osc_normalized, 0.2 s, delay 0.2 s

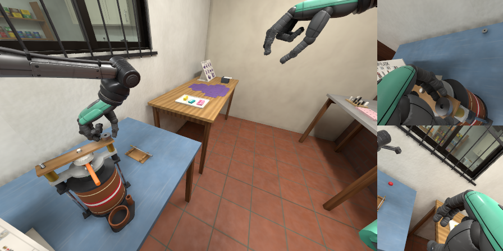R 434 -375 548, 28 20 -94, 77 54 35, 30, tips 15 24 124, 24 69 126, 6 69 125, -10 40 66, -22 39 59. L 535 116 299, 0 0 -100, -6 -100 0, 33, tips 15 -22 125, 24 -70 126, 6 -70 126, -10 -40 66, -21 -39 59. Base. Head -19 27. Camera 145 -30 568, 78 -29 -56, -32 -95 4

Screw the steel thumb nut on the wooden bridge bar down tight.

[0.000, 0.000, 0.000, 0.000, 0.000, 0.000, 0.37, 0.000, 0.000, 0.000, 0.000, 0.000, 0.000, 0.000, 0.000, 0.000, 0.000, 0.000, 0.000, 0.000, 0.000, 0.000, 0.000, 0.000, 0.000, 0.000, 0.000, 0.000, 0.82, 0.003, -0.037, -0.014, -0.002, 0.016, -0.007, 0.000, 0.014, -0.011, 0.000, -0.003, -0.006, -0.001, 0.000, -0.006, 0.000, 0.000, 0.000, 0.000, 0.000]
